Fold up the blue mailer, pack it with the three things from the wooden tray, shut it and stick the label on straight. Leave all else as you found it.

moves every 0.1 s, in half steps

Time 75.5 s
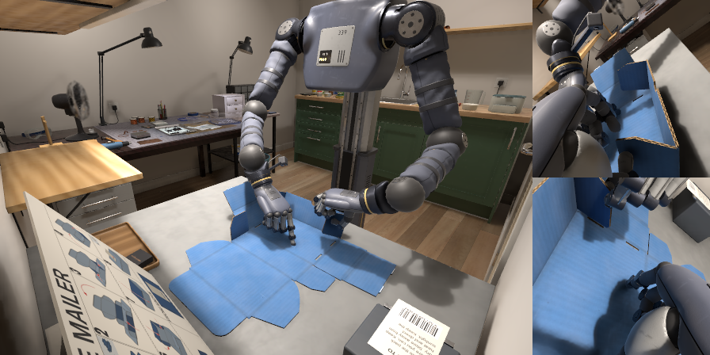C523 R507610404499600499561500421075t515485622i516608623m506543575r490540566l478539560e487543498 L539596399466590527572543445013t518473607i517433608m506457574r490460566l478461559e624552425

Ri500497501 L548444475511500511500
Rt500522505 L541454484505500506500
Ri500495502 L517478490502500502500
R499540506502500498500t500523505
Ri501494502
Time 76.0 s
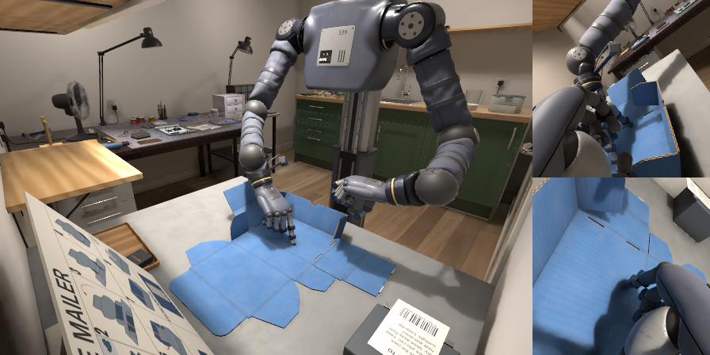C523 R507610405499600499561500421075t515486622i515608623m506543575r490540566l478539560e487543498 L547587397460587530569550448014t517473606i517433608m506457574r490460566l478461559e630550425

R497540506
Rt500524505i500494502
Ri500493503
L497506490
Ri500492503 L495508488
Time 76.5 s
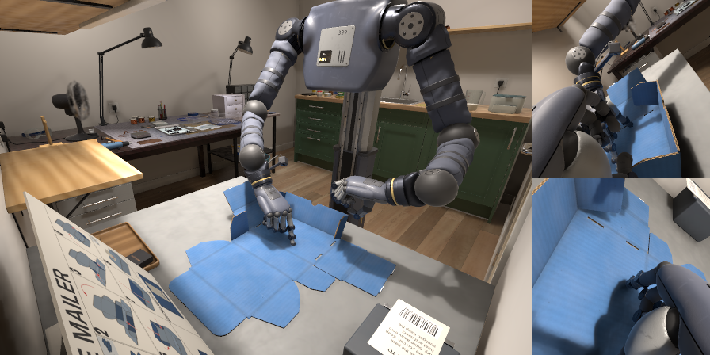C523 R507610405499600499561500421075t515486622i515607623m506543575r490540566l478539560e487543498 L547587397460587530569550448014t517473606i517433608m506457574r490460566l478461559e630550424

Rt500525505 L495506488
hold
Ri501492503
hold
L494506485500500498500
Rt501526505i501491503 L481514450493502489500
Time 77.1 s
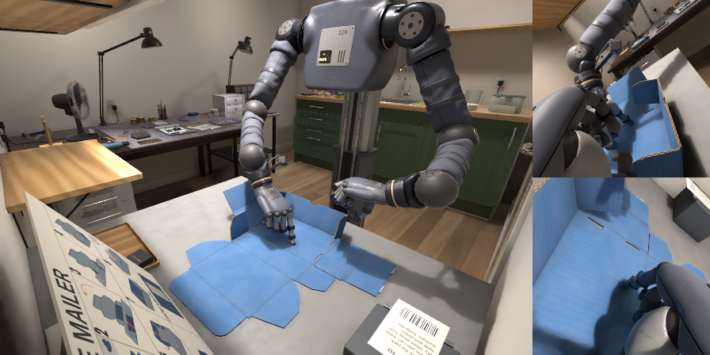C523 R507610405499600499561500421074t515486622i515607623m506543575r490540566l478539560e487543498 L546587395461587530569549447014t517473606i517433608m506457574r490460566l478461559e629549423

L467520415486504481500
Rt501526505 L459522398482504478500
Ri501491503 L461524395481502476500
Rt500527505i500491503 L461522397481502476500
L463524399482504478500
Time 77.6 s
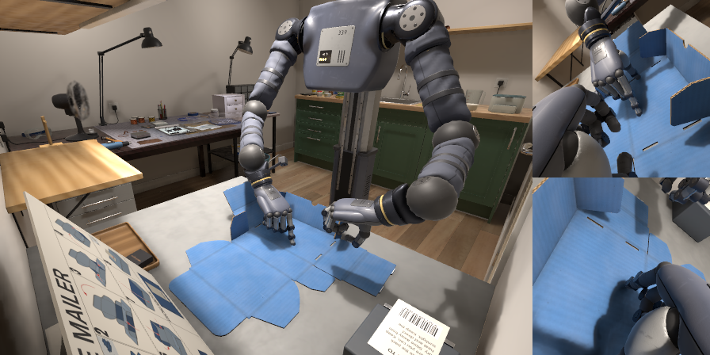C523 R507610404500600499561500421074t515486622i516606623m506543575r490540566l478539560e487543498 L538593371480596517575526439014t517473606i517433608m506457574r490460566l478461559e612544404

L465534411482504480500
Rt500528505i500490503 L466550429486502483500
L474572461491500491500
L481586488496500496500
L488578501498500498500
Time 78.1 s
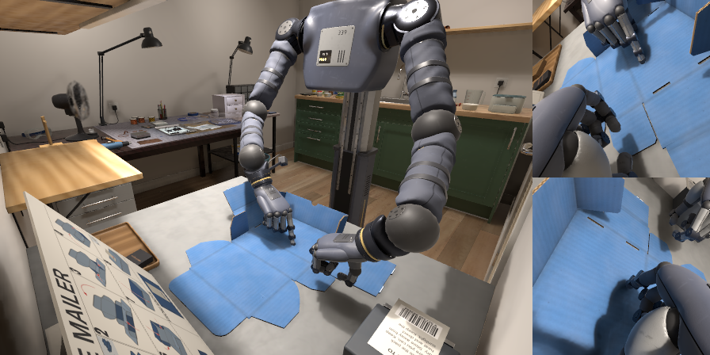C523 R507610405500600499561500421074t515486622i515607623m506543575r490540566l478539560e487543498 L532607357492599508576511436014t517473606i517433608m506457574r490460566l478461559e592536394

Rt500528505 L488556501
Ri501488503 L486530505
Rt500527505i501488504 L483512510
L483508512
Rt500526505i501487504 L483506510
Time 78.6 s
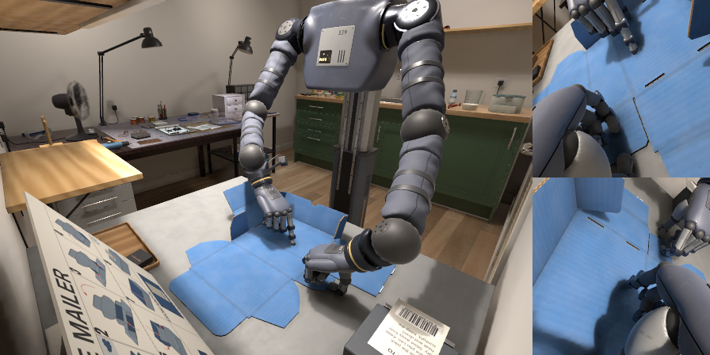C523 R507610405499600499561500421074t515486622i515607623m506543575r490540566l478539560e487543498 L529613359492599506576510436015t517474607i517433608m506457574r490460566l478461559e588537395

L483498508
L485490508t501497499
Rt500526505 L485482508
L483476510t501494497
L479476512t501493496
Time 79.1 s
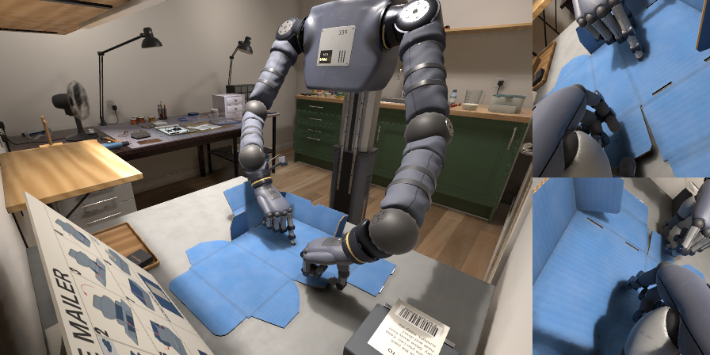C523 R507610404500600499561499421075t515485622i515606624m506543575r490540566l478539560e487543498 L528609360492600506576510436018t517478609i517433608m506457574r490460566l478461559e591538397

Rt499526505 L483480510t501492495
Rt499525505 L503498492t501490495
L523520473504500502500
L521542472506500503500t500493497
Rt499524505 L508548485506500503500t499501501
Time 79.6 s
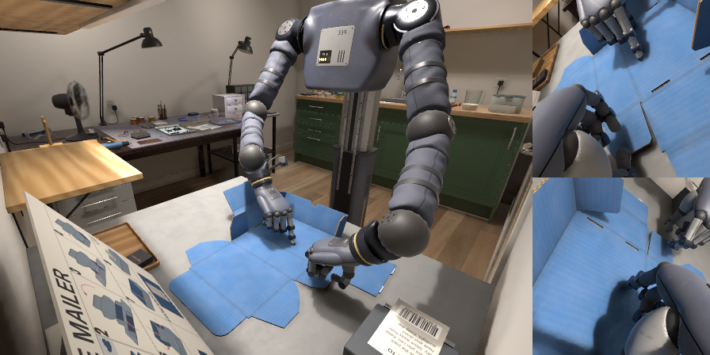C523 R507610404500600499561499420075t515486622i515606623m506543575r490540566l478539560e487543498 L531610357491599508576512436009t518469604i517433608m506457574r490460566l478461559e589536394

Ri500487504 L494534501t499504503
Rt499523505 L486514505500500500500
R497540508 L485506508t500503501
Rt499523505 L485502508
R495540509 L485488508
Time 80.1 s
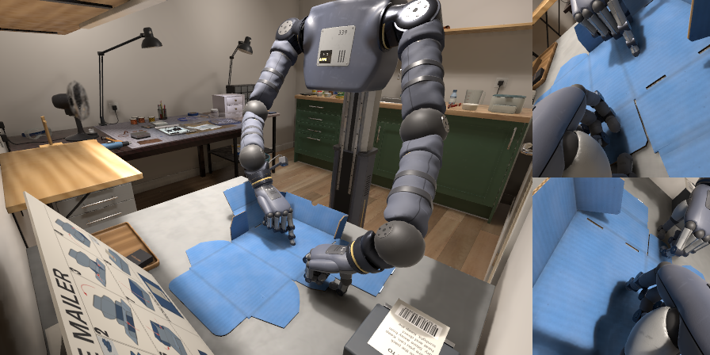C523 R508610404500600499561499421075t514484622i515604624m506543575r490540566l478539560e487543498 L529613359490599509576513436015t517475607i517433608m506457574r490460566l478461559e587536395

Rt500523505 L483472508
Ri501490503 L476458517t501497498
L463452528
Ri502490503 L442460546t500495497
Rt500523506 L428480560t500494498
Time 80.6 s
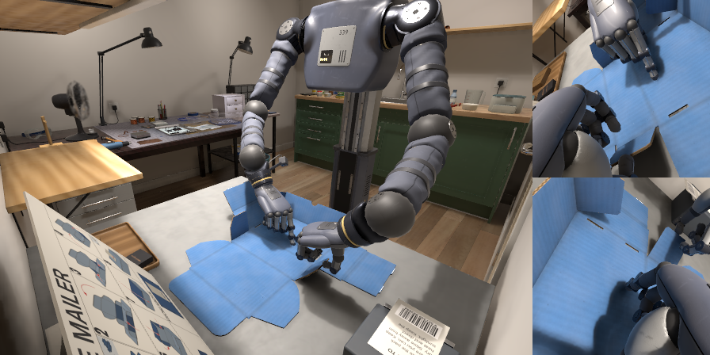C523 R508610404500600498561499421075t514484622i514604624m506543575r490540566l478539560e487543498 L523600364490599508576513436015t518475605i517433608m506457574r490460566l478461559e593540398

Rt500522506i502491503 L426514564
L435534551t500497500
L454554539
L468558523
Rt499522505 L483538510
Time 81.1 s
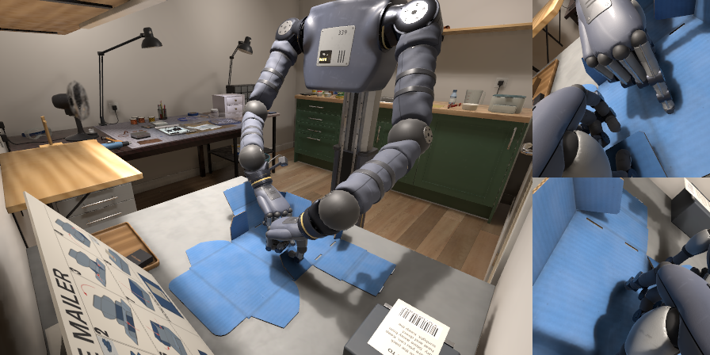C523 R507610404500600498561499421074t515485622i515605624m506543575r490540566l478539560e487543498 L509609378490599509576514436011t517471605i517433608m506457574r490460566l478461559e584543405

Ri501491502 L495506494t500501501
L516466476
Rt499523505 L536436460t500502501
Ri501492502 L551428446t500502501
Rt499524506 L551440446
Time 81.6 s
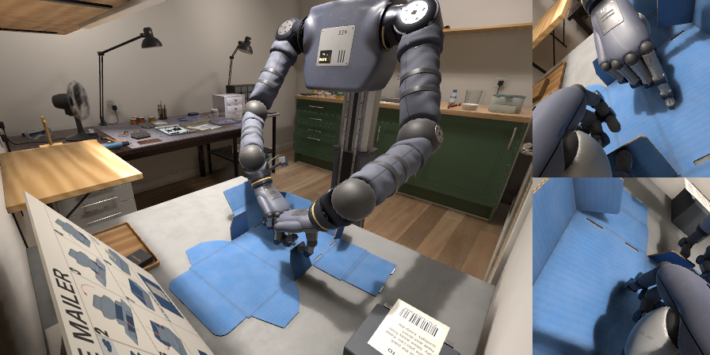C523 R507610404500600499561499421075t515484622i515604624m506543575r490540566l478539560e487543498 L515598372490599509576514436012t517472606i517433608m506457574r490460566l478461559e591542401

R495542509t499525506i501493502 L531468465t500501500
Ri501494501 L508494485502500500500
Ri501495501 L497504494
Ri501496501
Rt499525506i501497501
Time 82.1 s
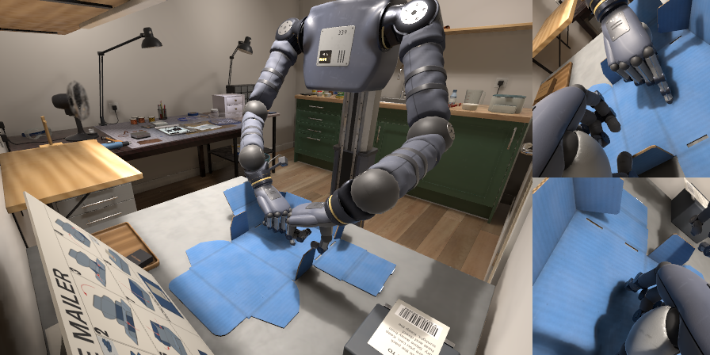C523 R507610404500600498561499421074t515485622i515604624m506543575r490540566l478539560e487543498 L520594368489599509576514436013t517473606i517433608m506457574r490460566l478461559e594541399

Rt499526506
Ri501498500 L501506494
Ri501498500 L537502490
Ri501498500 L581500486500500498500
Ri501499500 L607498485
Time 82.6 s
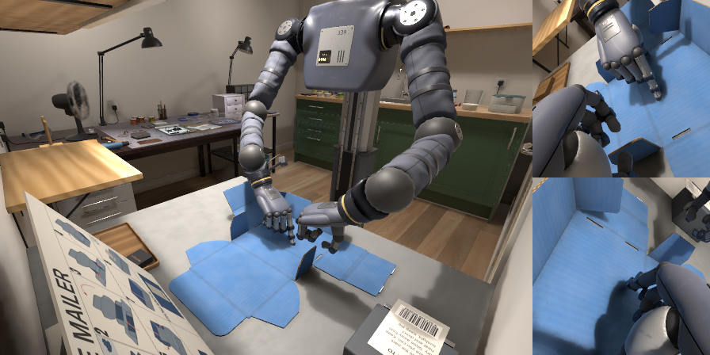C523 R507610404500600499561499420074t515486622i516606624m506543575r490540566l478539560e487543498 L528593367490599509576513436013t517473606i517433608m506457574r490460566l478461559e602542400

Rt499525505 L611498484500500498500
L607498485
Ri501500500 L601504485500502496500
L585524483
L566548481
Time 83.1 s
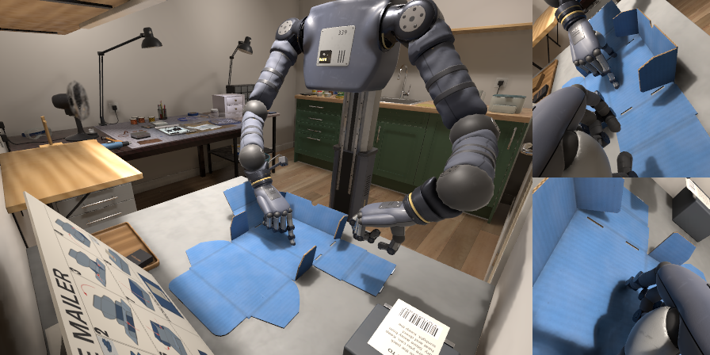C523 R507610405499600499561500420074t515486622i516607623m506543575r490540566l478539560e487543498 L557593365492599507576511435013t517473606i517433608m506457574r490460566l478461559e623540403

Rt500525505 L544576479
Ri500500499 L526596477
L508588485500500498500
L497562494
L486534503
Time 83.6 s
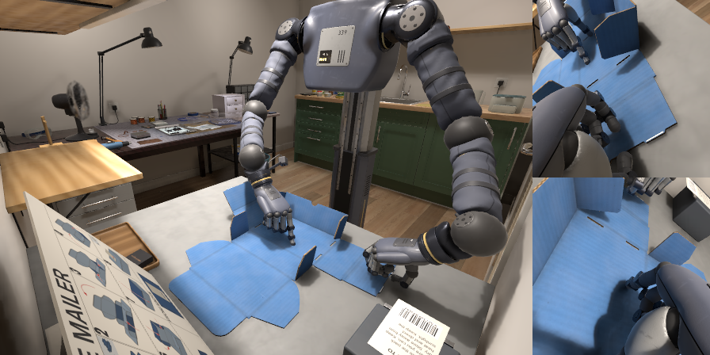C523 R507610404499600500561500421074t515486622i515607623m506543575r490540566l478539560e487543498 L564613362492599507576511436013t517473606i517433608m506457574r490460566l478461559e619542403

Rt500526505i500501499 L479514510
L475508515
L474508519
Ri501501499 L476500519
L476488517t500496498
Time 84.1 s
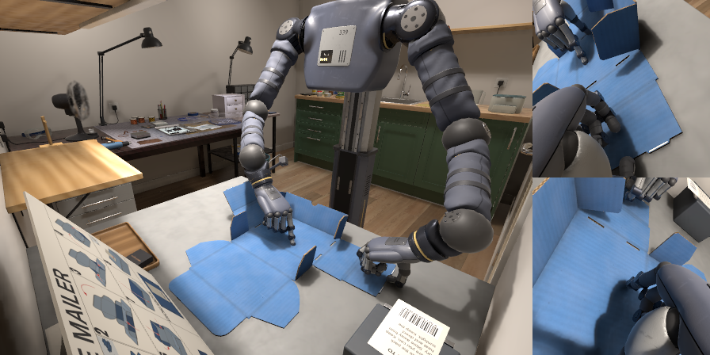C523 R507610404499600499561500421074t515486622i515607623m506543575r490540566l478539560e487543498 L561612364493600505576509436018t517478609i517433608m506457574r490460566l478461559e619543405

R497542506 L474478517t500493496
Rt500527505i501502499 L474470517t500491494
L470470523t500487492
R497540506 L466474524t500485492
Ri501502499 L485488508t500484491
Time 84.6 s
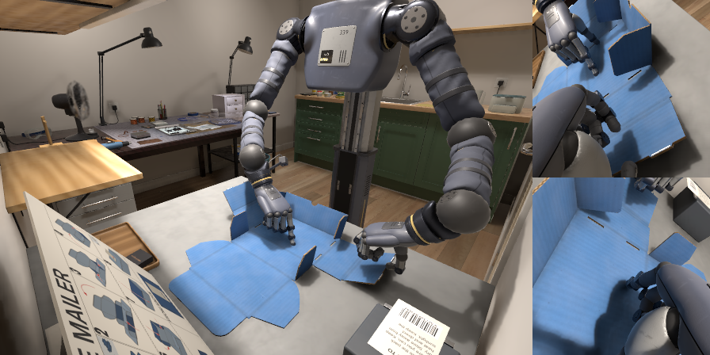C523 R507610405499600499561500421074t515486623i515607623m506543575r490540566l478539560e487543498 L559604366493600505576509436022t518482608i517433608m506457574r490460566l478461559e623542406

R497540506i501502499 L509506487t500484492
Rt501527505i501502499 L521530474506500503500t500487496
R499540506i501502499 L527542467507500505500
L518532476t500496501
R499540506i500501499 L505514489t500502503
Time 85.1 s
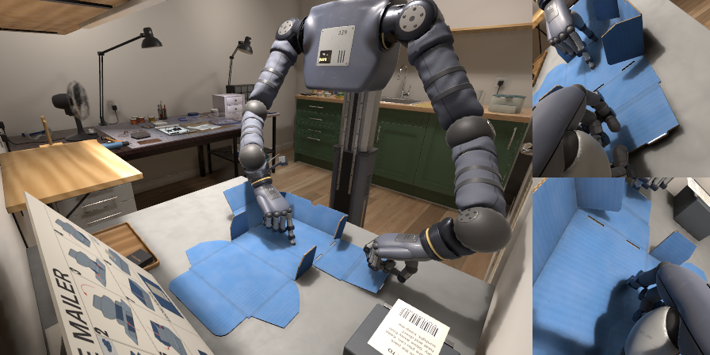C523 R507610405499600500561501420073t515488623i516609622m506543575r490540566l478539560e487543498 L564609362490599509575513436006t517466602i517433608m506457574r490460566l478461559e620541403

Lt500506504
Rt500525504 Lt500507503
L499508494
Ri500500499 L499522492
L495534494502500502500
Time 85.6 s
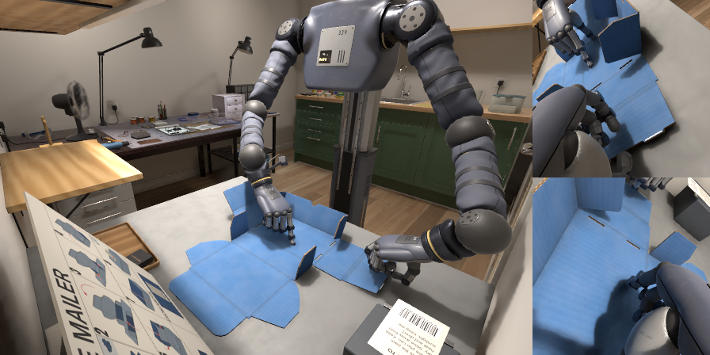C523 R507610405499600500561501421074t515488623i515609622m506543575r490540566l478539560e487543498 L564610362490599509575513436013t517473606i517433608m506457574r490460566l478461559e620541403

Rt500524505 L488528499
Rt500523505 L484514504
Rt500522504 L485506508
L485504510
L487492507500500498500
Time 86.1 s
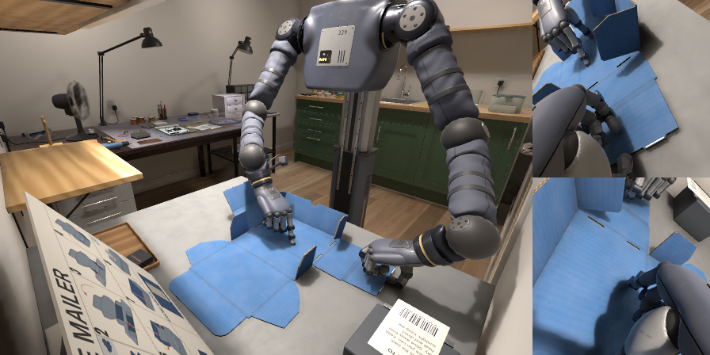C523 R507610405499600500561500421074t515487623i515608623m506543575r490540566l478539560e487543498 L562613364489599509576514436015t517475607i517433608m506457574r490460566l478461559e618542404

L485478508
Ri501501499 L481466510
L474458517504500502500t501496498
Rt500522505 L464450526506500503500
R497540506 L455446533507500505500t501495498
